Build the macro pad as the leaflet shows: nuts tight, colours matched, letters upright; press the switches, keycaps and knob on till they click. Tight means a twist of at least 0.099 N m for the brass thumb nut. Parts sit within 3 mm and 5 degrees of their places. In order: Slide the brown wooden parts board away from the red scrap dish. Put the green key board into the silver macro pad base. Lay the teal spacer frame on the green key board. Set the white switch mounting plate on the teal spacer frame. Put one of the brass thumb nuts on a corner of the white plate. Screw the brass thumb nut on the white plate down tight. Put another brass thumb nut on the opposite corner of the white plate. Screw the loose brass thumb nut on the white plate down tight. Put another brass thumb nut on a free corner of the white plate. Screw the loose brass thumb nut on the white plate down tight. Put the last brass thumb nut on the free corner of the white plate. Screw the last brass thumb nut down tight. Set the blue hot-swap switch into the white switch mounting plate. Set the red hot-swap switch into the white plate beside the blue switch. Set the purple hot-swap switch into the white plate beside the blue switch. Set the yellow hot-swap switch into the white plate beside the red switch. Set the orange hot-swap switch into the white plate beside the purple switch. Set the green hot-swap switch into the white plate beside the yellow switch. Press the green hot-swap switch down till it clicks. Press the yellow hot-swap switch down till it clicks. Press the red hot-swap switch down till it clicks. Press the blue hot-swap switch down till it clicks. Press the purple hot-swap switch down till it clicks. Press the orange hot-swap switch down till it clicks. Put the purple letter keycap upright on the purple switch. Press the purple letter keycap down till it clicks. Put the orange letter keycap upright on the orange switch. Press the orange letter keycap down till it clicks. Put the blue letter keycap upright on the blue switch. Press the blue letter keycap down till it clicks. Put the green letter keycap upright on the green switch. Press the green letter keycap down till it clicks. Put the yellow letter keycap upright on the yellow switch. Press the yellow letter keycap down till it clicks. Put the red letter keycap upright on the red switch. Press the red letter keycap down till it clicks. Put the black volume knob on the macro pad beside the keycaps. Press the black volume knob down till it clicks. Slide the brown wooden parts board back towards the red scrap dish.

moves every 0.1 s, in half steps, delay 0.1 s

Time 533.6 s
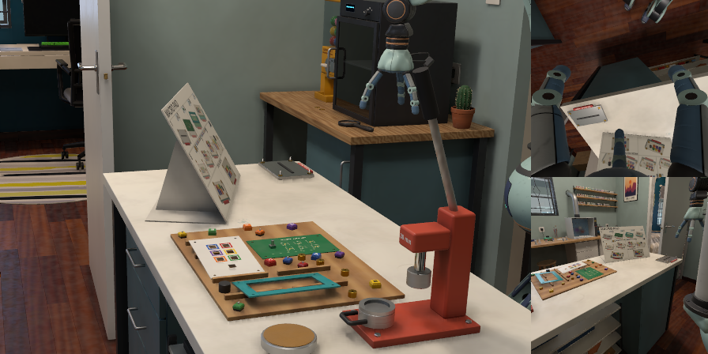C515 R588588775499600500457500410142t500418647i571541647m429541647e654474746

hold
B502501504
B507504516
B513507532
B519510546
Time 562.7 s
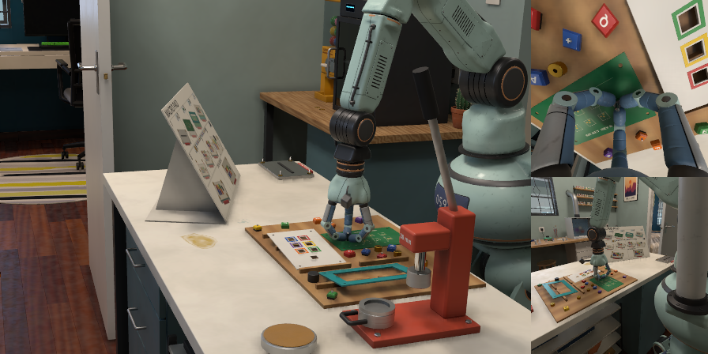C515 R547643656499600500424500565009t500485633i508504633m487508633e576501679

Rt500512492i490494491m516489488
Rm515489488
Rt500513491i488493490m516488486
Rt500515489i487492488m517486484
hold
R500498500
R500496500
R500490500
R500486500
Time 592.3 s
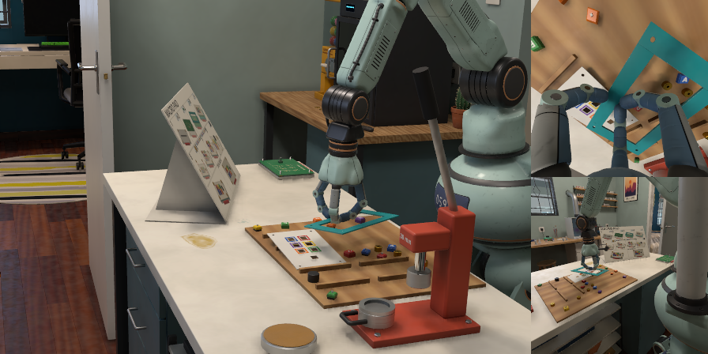C515 R541629652499600504564504424013t500474634i507505633m494505633e581495680

R489498624501530498500
R489498624501538498500
R489498624503542499500
R489498624504546498500
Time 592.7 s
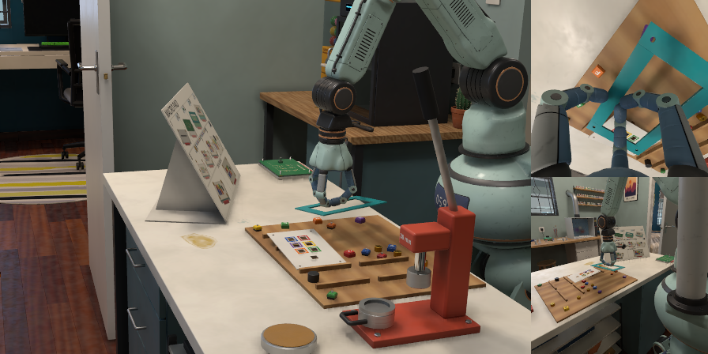C515 R538629679501600503548503412013t500474634i507505633m494505633e579491694

R489498624504550498500
R486498624504554498500
R486498624504556498500
R488498626507558497500
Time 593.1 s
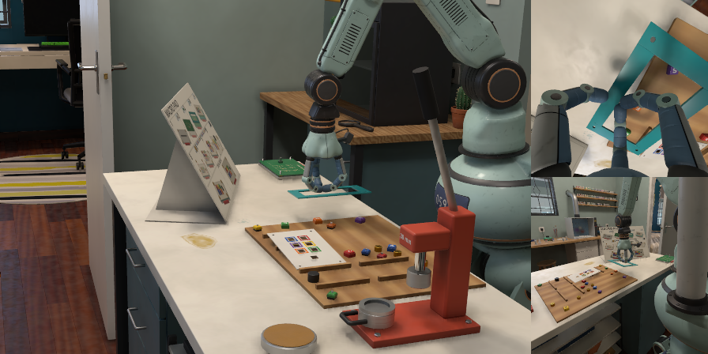C515 R536628706504600504513503401013t500474634i507505633m494505633e577490707

R488498626507560497500
R488498623507560497500
R488498623507558497500
R487498627508558498500
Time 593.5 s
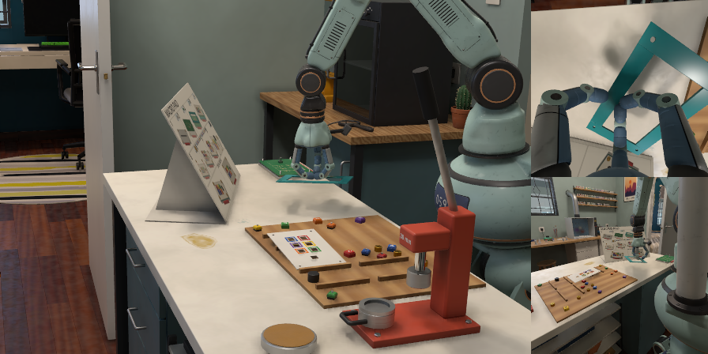C515 R534628733508600504470506405013t500474634i507505633m494505633e575492720

R487500627508558498500
R485500626508556498500
R488498623508552498500
R488498626510550499500
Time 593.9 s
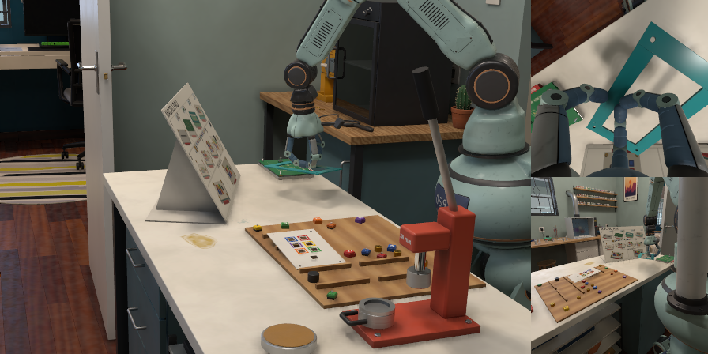C515 R531628760511599504433511426013t500474634i507505633m494505633e572497734

R488500626510546499500
R486500624508542498500
R487498620508536498500
R488500614506526499500
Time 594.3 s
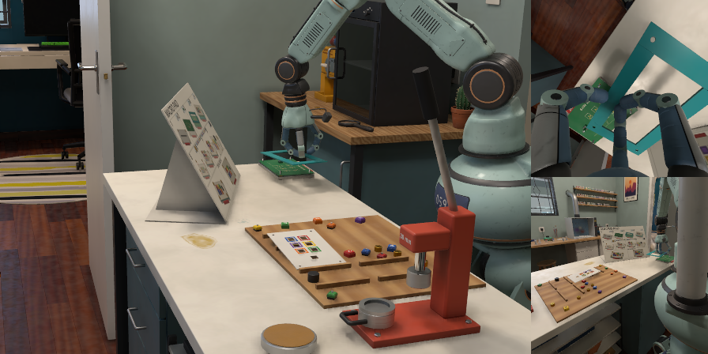C515 R529627788514599505412515455013t500474634i507505633m494505633e570504749

R491506603504518500500
R492520578
R495532556502502501500
R498536529
